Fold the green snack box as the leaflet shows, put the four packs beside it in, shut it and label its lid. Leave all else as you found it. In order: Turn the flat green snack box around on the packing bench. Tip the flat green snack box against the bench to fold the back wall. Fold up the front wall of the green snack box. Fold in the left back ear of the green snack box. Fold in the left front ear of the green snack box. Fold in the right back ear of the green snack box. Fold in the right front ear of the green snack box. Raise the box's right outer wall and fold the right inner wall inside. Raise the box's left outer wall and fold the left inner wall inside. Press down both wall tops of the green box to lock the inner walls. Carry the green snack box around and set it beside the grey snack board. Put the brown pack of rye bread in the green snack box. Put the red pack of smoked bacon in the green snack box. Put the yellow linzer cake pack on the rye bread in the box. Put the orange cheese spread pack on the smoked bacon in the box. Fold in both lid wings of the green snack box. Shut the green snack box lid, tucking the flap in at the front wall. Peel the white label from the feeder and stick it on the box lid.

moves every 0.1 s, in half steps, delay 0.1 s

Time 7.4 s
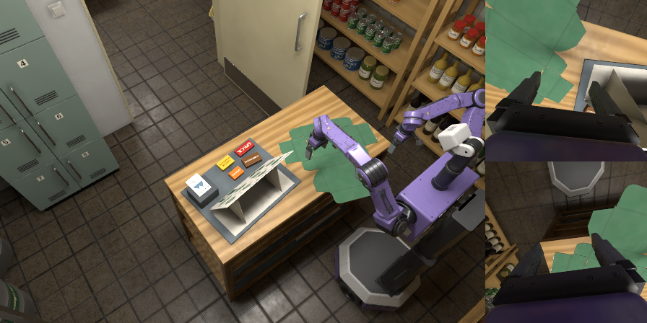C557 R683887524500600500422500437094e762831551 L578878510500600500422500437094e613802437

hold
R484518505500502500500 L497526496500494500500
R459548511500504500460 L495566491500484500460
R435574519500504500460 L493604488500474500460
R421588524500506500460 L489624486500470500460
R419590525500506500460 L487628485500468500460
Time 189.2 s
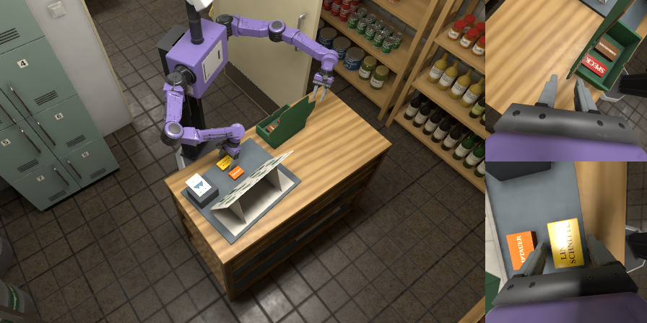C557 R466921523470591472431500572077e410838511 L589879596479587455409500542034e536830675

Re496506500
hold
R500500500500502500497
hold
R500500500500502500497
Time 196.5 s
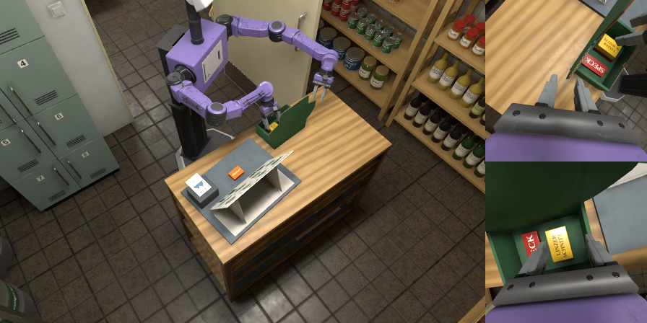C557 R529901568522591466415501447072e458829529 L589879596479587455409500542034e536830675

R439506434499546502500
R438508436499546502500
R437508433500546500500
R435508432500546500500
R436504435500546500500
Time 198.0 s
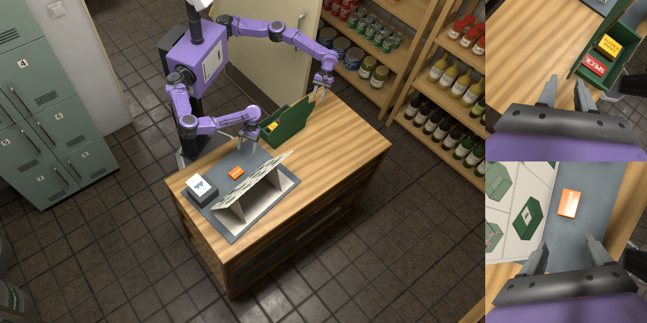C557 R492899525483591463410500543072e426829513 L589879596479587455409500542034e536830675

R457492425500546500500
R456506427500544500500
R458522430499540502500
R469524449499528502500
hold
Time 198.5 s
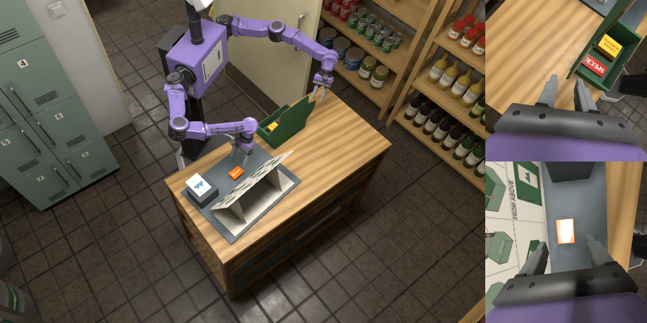C557 R483900511473592470426500567072e418830511 L589879596479587455409500542034e536830675

hold
hold
hold
R496536496500502500500
R492570489500504500497e501536498 Le500498500
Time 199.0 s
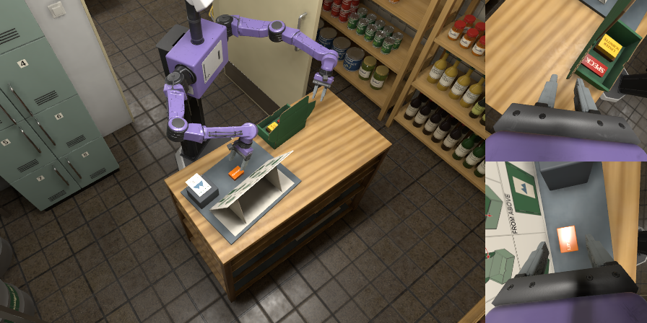C557 R481902508470591472431500572072e417830511 L589879596479587455409500542034e536830675

R490588488
R495580493
R499568497499502497500
R499558502
R499540502
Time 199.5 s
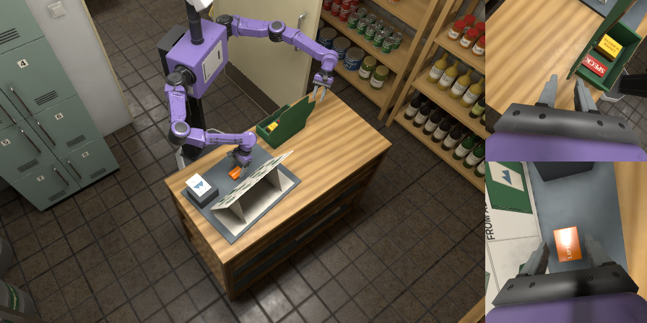C557 R480918506470591472432500573069e419838511 L589879596479587455409500542034e536830675

hold
hold
hold
hold
R500500500500500500497
hold
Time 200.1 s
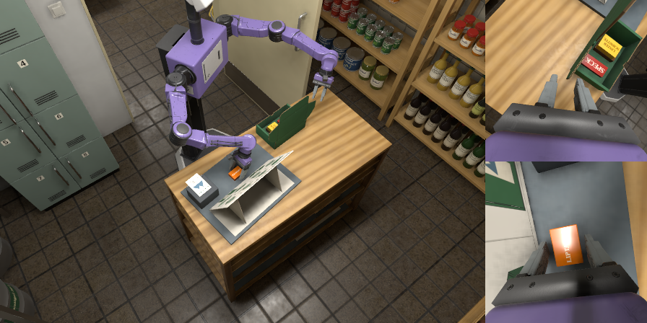C557 R480921507470591472432500574069e419839511 L589879596479587455409500542034e536830675

R500500500500500500497
hold
R500500500500500500497
hold
R500500500500500500497
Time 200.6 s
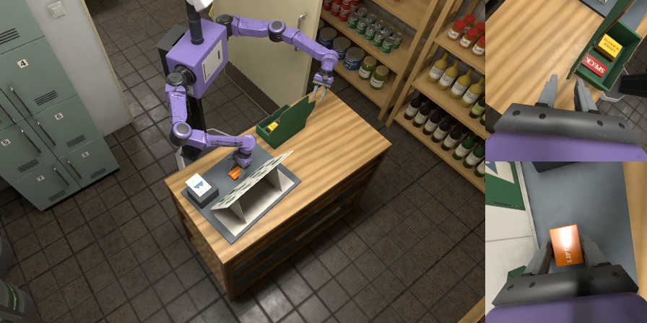C557 R480921506470591472432500574060e419839511 L589879596479587455409500542034e536830675

hold
R499500502500500500497
hold
R500500500500500500497
hold
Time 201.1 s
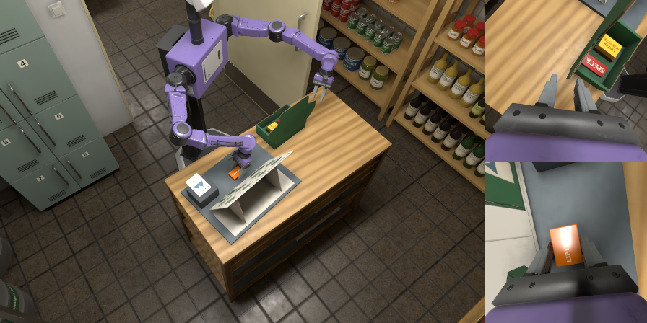C557 R480922507470591472432500574051e419839511 L589879596479587455409500542034e536830675

R500500500500500500497
hold
hold
hold
R500484500
R500458500
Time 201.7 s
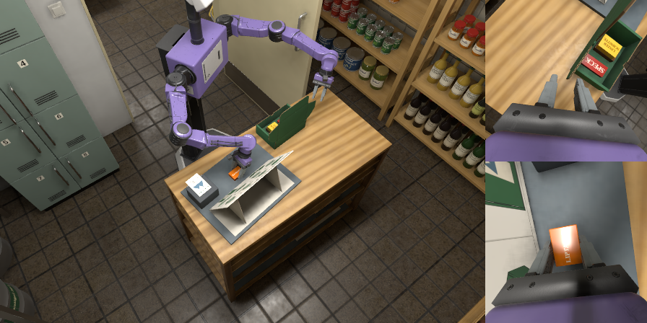C557 R480921507470591472432500574050e419839511 L589879596479587455409500542034e536830675

R507428508500496500500
R515404523500490500500
R530398544500480500500
R545406562499470502500
R556422577499462502500
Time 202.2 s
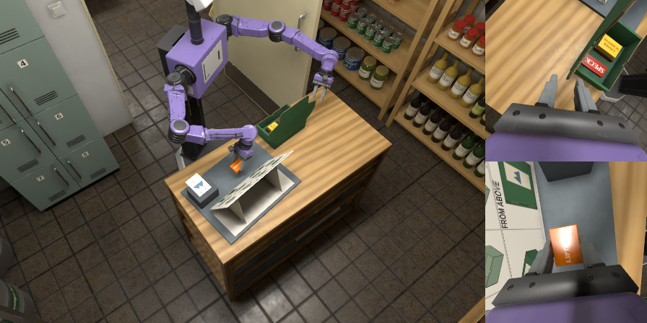C557 R484904512473591470426501567050e420832511 L589879596479587455409500542034e536830675

R560436581499458502500
R563442585500458500500
R565442590502458501500
R567438595502458501500
R568432598500458500500
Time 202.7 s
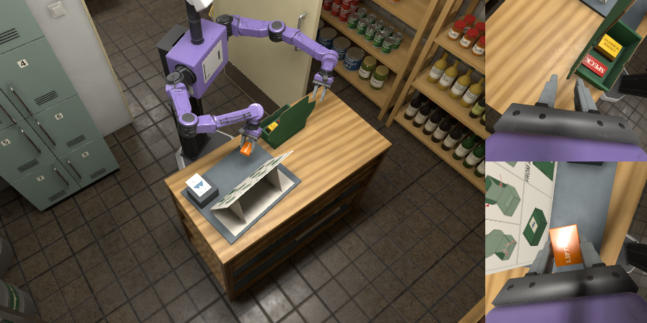C557 R496892528482591463410500544050e430826514 L589879596479587455409500542034e536830675

R561432593500456500500
R555432583500456500500
R548428579500456500500
R544422582501456498500
R548436588501456498500
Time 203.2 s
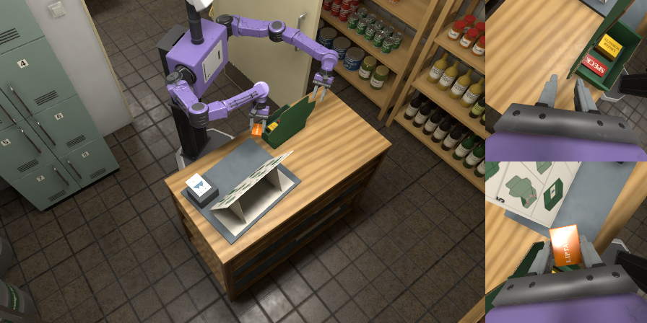C557 R509877546494591459401500514050e442817521 L589879596479587455409500542034e536830675

R557466597500458500500
R567504600500458500500
R577536596500458500500
R579552584500456500500
R576558571500456500500
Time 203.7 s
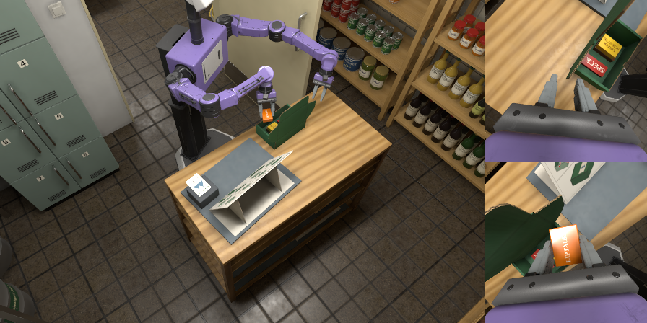C557 R524876568508591460402499479050e458815533 L590879596479587455409500542034e536830675

R577560565501456498500
R580566564503456499500
R585572567501456498500
R590576567501456498500
R584586561501460498500
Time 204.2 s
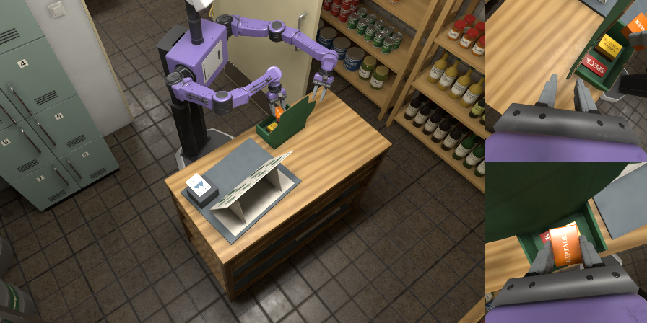C557 R539888580519591464412499453050e468822542 L589879596479587455409500542034e536830675

R571598551501464498500
R548588535501472498500
R526558520
hold
hold
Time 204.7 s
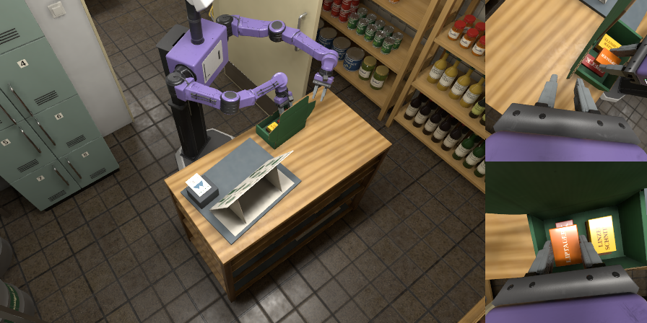C557 R551904589526591469424500435050e475834553 L590879596479587455409500542034e536830675

hold
hold
hold
hold
R501540498
R503576499
